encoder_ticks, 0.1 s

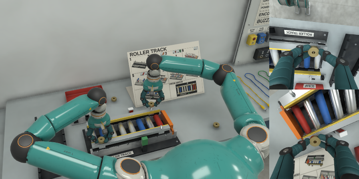R joints 120 42 -72 85 101 -96 3, 519 -20 133, 0 1 -100, 38 92 1, 21, tips 0 -19 145, 12 19 146, -12 19 146. L joints 106 91 -66 129 -73 91 156, 390 259 114, 0 0 -100, -5 100 0, 20, tips 0 19 145, 12 -18 146, -12 -19 146. Torso joints 405. Base. Camera -399 370 1003, 75 -25 -62, -31 -95 0
3413,2523,1232,3014,3192,952,2084,21,0,-19,145,12,19,146,-12,19,146,3258,3086,1298,3512,1216,3083,3825,20,0,19,145,12,-18,146,-12,-19,146,405,0,0,2048

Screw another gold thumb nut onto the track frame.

3409,2523,1232,3016,3189,955,2085,6,0,-7,141,12,11,143,-12,10,143,3258,3086,1298,3513,1216,3083,3826,5,0,7,141,12,-11,144,-12,-9,143,405,0,0,2048
